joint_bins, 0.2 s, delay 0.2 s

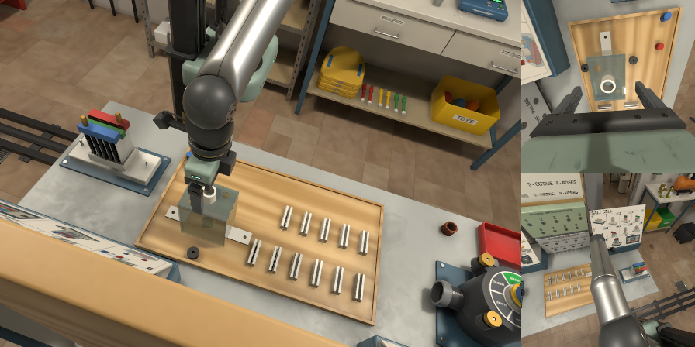R joints 47 39 -46 88 30 66 82, 162 -550 187, 0 0 -100, 1 100 0, 100. Torso joints 575. Base. Camera 296 -895 757, -7 59 -81, 95 28 13

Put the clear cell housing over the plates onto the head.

129 132 131 132 131 121 125 231 128 128 128 128
